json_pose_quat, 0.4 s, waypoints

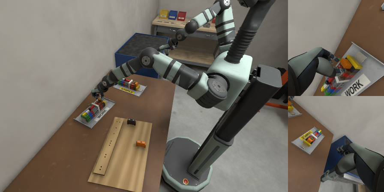R 460 -87 278, 0 0 -100, 100 0 0, 81, tips 13 -10 103, 18 89 104, 3 89 105, -11 90 102. L 669 350 79, -2 13 -99, -99 -15 0, 16, tips 12 -20 105, 13 -59 105, 6 -37 62, -8 -34 55. Base. Camera 72 726 718, 40 -62 -68, -82 -58 5
{"right": {"position": [0.460, -0.087, 0.278], "rotation": [0.000, -0.707, -0.707, 0.001], "gripper": 0.081, "thumb": [0.013, -0.010, 0.103], "index": [0.018, 0.089, 0.104], "middle": [0.003, 0.089, 0.105], "ring": [-0.011, 0.090, 0.102]}, "left": {"position": [0.669, 0.350, 0.079], "rotation": [0.043, -0.756, 0.651, 0.048], "gripper": 0.016, "thumb": [0.012, -0.020, 0.105], "index": [0.013, -0.059, 0.105], "middle": [0.006, -0.037, 0.062], "ring": [-0.008, -0.034, 0.055]}, "base": [0.000, 0.000, 0.000]}

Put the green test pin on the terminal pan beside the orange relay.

{"left": {"position": [0.670, 0.351, 0.096]}}
